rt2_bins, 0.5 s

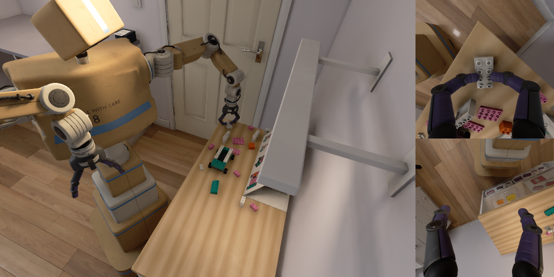R 283 -122 1043, 0 0 -100, 0 100 0, 126, tips 0 -74 146, 0 74 147. L 127 626 792, 0 0 -100, 37 93 0, 17, tips 0 17 130, 0 -17 130. Base. Camera 811 -146 1660, -53 48 -70, 63 77 5

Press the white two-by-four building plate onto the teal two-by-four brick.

0 128 128 128 128 128 128 0 128 128 128 128 128 128 128 128 133 128 128 128 227 128 128 128 128 127 129 128 128 128
